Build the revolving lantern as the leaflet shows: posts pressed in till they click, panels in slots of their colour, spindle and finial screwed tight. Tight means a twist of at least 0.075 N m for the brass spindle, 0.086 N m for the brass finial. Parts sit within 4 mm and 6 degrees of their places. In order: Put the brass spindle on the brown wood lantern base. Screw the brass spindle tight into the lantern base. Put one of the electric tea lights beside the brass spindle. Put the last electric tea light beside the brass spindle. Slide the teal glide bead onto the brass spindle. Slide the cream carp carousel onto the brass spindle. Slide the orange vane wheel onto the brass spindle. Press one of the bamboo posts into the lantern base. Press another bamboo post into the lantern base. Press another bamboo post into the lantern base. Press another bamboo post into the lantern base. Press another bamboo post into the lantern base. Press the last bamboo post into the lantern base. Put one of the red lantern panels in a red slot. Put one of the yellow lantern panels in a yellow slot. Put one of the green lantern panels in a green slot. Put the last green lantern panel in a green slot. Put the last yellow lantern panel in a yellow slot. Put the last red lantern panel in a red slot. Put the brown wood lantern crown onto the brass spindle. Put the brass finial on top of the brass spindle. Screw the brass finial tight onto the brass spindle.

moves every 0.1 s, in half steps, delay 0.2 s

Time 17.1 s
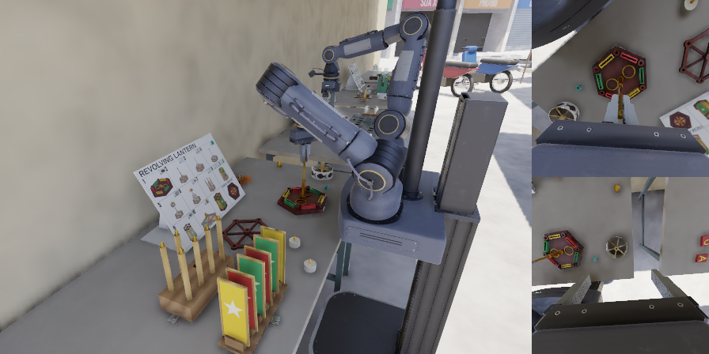C525 R569579588500600500544500590111e632499547 L535612523500600499403500478008e505531455

L501498496500564498500
L501498496500522498500
hold
hold
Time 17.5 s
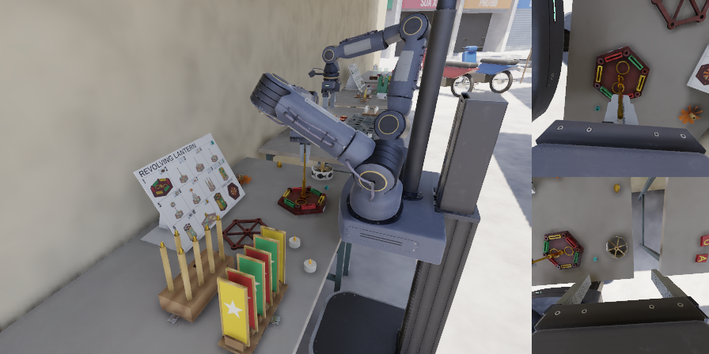C525 R569579588500600500544500590111e632499547 L535612523500600499404500528008e502535455

L502500498502498500510
L502500498502492500508
L500500498502454500500
L500500498502412500500
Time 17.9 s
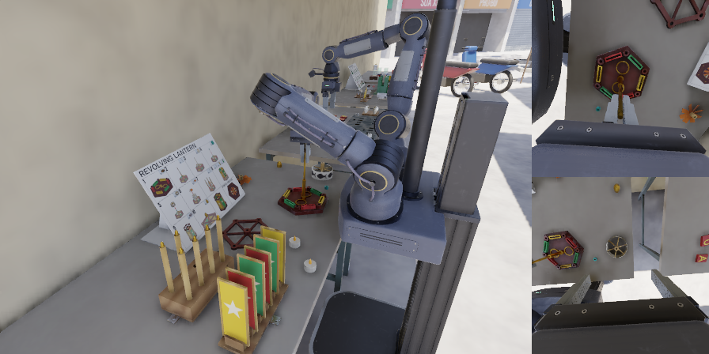C525 R569579588500600500544500590111e632499547 L535612523500600499403500526008e503535455

L502498498502394500500e518474498
L503498497500390500500
L502498498500390500500
L500498500500392500500
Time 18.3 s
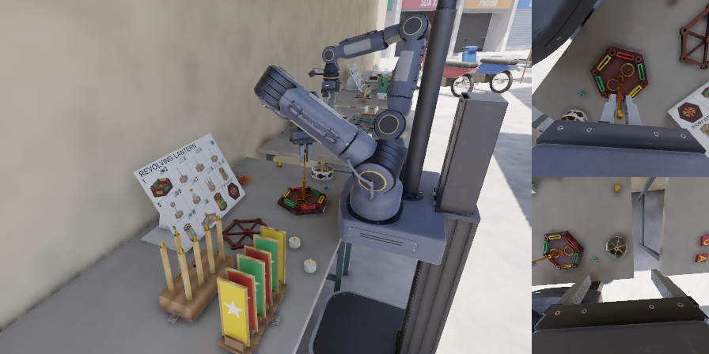C525 R569579588500600500544500590111e632499547 L535612523500600500411500454016e507529455

L502498498500392500500
L502498498500390500500
L502498498500388500500e525474503
L502498498500392500500
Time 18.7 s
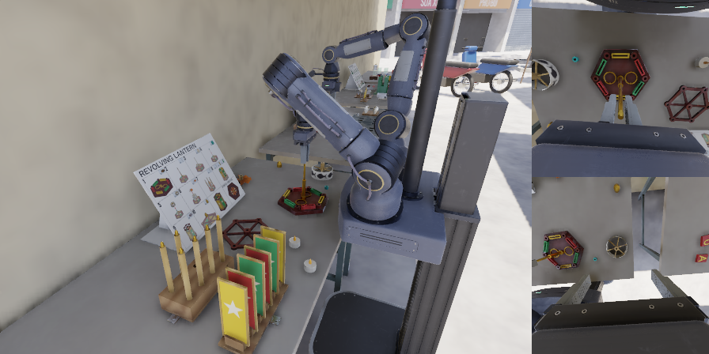C525 R569579588500600500544500590111e632499547 L535612523500600500463500407016e511524455

L502498498500392500500
L502498498500390500500
L502500498500392500500
L500500498500392500500
